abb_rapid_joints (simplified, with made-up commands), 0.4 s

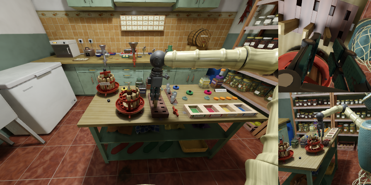R joints 131 49 65 118 -64 -85 -21, 612 -189 139, 0 0 -100, -99 14 0, 27. Torso joints 399. Base. Head -9 33. Camera 139 -15 488, 83 -13 -54, -16 -99 0
MoveAbsJ [131.2,49.4,64.8,117.9,-63.6,-85.2,-20.6], v10, fine, tool0;
g_MoveTo 27.0;
Set_torso [399.0];
Set_base [0.0,0.0,0.0];
Set_head [-9.0,33.0];

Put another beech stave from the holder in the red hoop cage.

MoveAbsJ [130.5,49.7,63.8,118.9,-65.0,-83.8,-21.2], v50, fine, tool0;
g_MoveTo 0.0;
